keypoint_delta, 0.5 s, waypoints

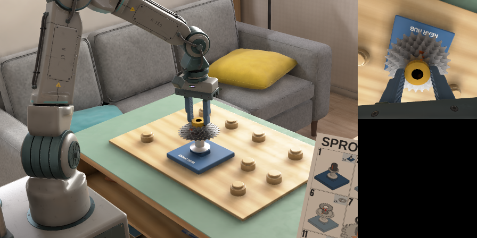R 10 713 1442, 0 100 1, -88 0 47, 39. Base. Camera 850, -3 44 90, 100 6 0

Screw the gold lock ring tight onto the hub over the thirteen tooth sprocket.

R500501500520500489480500512 B500500500
